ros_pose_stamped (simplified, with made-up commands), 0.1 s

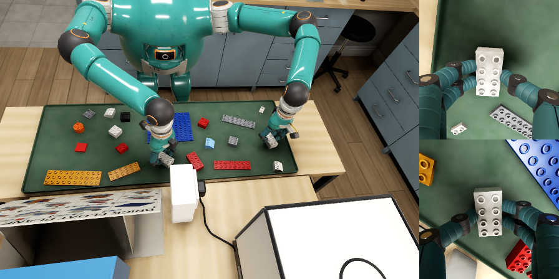R 615 -30 28, 1 0 -100, -76 66 0, 25, tips 0 -21 144, 12 21 146, -12 21 146. L 568 361 30, -1 1 -100, 28 -96 -1, 25, tips 0 21 144, 12 -22 146, -12 -22 146. Base. Camera 1027 -29 778, -52 18 -83, 15 98 12
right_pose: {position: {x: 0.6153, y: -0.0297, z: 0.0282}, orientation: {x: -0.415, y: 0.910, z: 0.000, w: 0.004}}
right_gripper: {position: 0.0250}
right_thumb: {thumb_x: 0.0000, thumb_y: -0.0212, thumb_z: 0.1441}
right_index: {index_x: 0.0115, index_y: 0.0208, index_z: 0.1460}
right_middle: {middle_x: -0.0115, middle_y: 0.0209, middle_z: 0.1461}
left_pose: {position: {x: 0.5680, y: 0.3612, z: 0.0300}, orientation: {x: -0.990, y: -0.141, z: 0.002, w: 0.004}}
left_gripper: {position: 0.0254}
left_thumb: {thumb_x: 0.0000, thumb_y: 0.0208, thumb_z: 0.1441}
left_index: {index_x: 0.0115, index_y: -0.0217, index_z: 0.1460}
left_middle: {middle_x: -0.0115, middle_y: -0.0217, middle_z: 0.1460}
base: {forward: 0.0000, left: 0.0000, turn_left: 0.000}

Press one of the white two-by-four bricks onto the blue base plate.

right_pose: {position: {x: 0.6122, y: -0.0368, z: 0.0396}, orientation: {x: -0.448, y: 0.894, z: 0.001, w: 0.004}}
right_gripper: {position: 0.0100}
right_thumb: {thumb_x: 0.0000, thumb_y: 0.0091, thumb_z: 0.1283}
right_index: {index_x: 0.0115, index_y: -0.0042, index_z: 0.1361}
right_middle: {middle_x: -0.0115, middle_y: -0.0037, middle_z: 0.1356}
left_pose: {position: {x: 0.5611, y: 0.3417, z: 0.0489}, orientation: {x: -0.999, y: -0.044, z: 0.002, w: 0.004}}
left_gripper: {position: 0.0104}
left_thumb: {thumb_x: 0.0000, thumb_y: -0.0088, thumb_z: 0.1286}
left_index: {index_x: 0.0115, index_y: 0.0026, index_z: 0.1362}
left_middle: {middle_x: -0.0115, middle_y: 0.0027, middle_z: 0.1362}
base: {forward: -0.0002, left: -0.0001, turn_left: 0.000}
